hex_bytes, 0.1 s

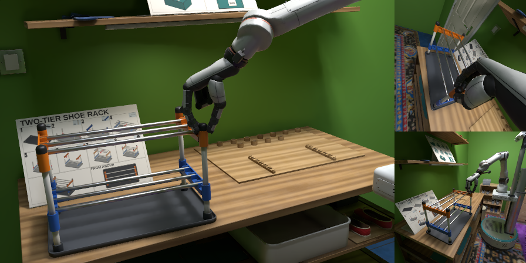R 5 311 1078, -4 100 0, -93 -4 36, 15, tips 21 48 176, 35 83 178, 9 84 177, -14 61 80, -32 60 72. Base. Camera 602, -1 29 96, 100 4 0

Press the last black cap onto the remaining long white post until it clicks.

7FB8007E3800800800FFF7F77F3802804810809800800800800800800800800800800800800
